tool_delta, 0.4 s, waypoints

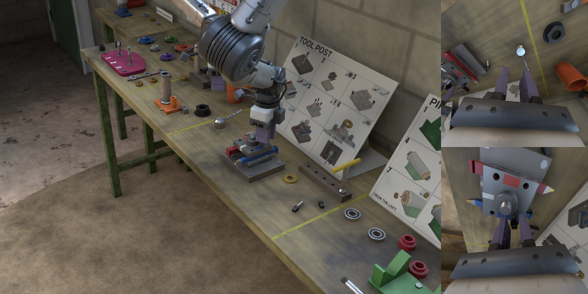R 119 714 1145, 0 100 0, 53 0 85, 20. L -12 654 1350, 0 100 0, 6 0 100, 24. Base. Camera 818, 0 55 84, 100 1 0

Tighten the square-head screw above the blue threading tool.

R499500500500499402500 L499500500 B500500500
